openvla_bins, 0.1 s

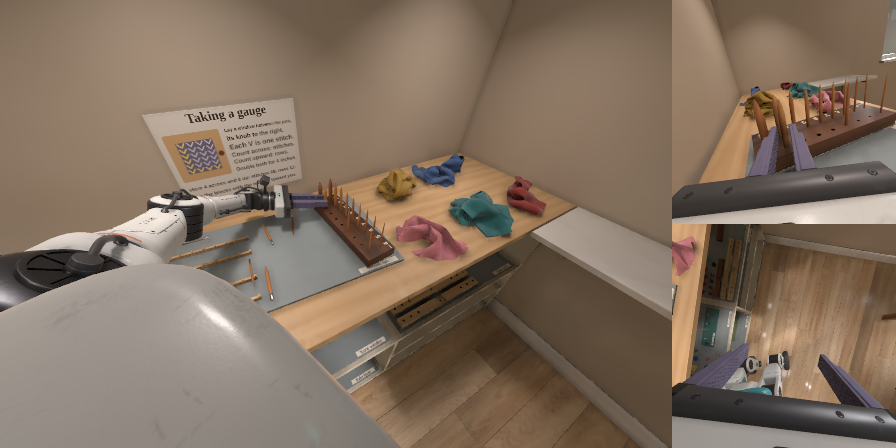R 344 241 49, 7 66 75, 51 62 -60, 128. L -47 -83 796, 96 -3 29, 25 64 -73, 22. Base. Head 42 41. Camera 544, 0 -75 -66

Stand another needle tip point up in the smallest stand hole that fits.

128 128 128 128 128 128 255 120 128 126 128 128 128 43 128 128 128 128 128
